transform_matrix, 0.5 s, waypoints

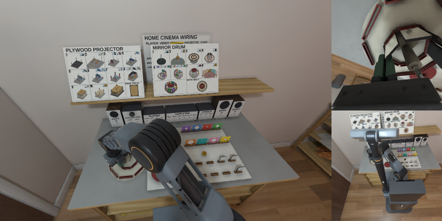R 394 369 103, 0 0 -100, 71 -71 0, 3. Base. Head -6 39. Camera 25 158 740, 77 -8 -63, -10 -100 0
matrix: 0.707 0.707 0.005 0.394 0.707 -0.707 0.003 0.369 0.005 0.001 -1.000 0.103; gripper: 0.003
base: 0.000 0.000 0.000
head: -0.100 0.682

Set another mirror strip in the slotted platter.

matrix: 0.707 0.707 0.005 0.394 0.707 -0.707 0.004 0.369 0.006 0.001 -1.000 0.101; gripper: 0.016
